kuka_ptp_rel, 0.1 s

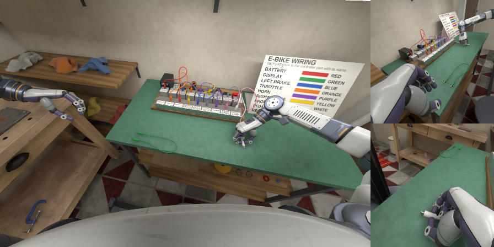R joints 55 65 -73 91 121 -79 -61, 404 -295 -4, -43 4 -90, 9 100 0, 1, tips 18 34 106, 19 56 107, 7 44 69, -10 40 61, -21 40 56. L joints 76 79 -76 78 142 -84 -45, 466 406 180, -33 -44 -83, -63 76 -15, 24, tips 15 -28 124, 21 -66 125, 4 -66 125, -12 -67 122, -27 -69 109. Torso joints 673. Base. Camera 125 -4 538, 61 -3 -79, -5 -100 0

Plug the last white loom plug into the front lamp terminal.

R: GRIP(0.0)
R: SET_middle({middle_x 0.0, middle_y 0.1, middle_z -1.9})
R: SET_ring({ring_x 0.0, ring_y 0.0, ring_z -0.9})
L: GRIP(23.4)
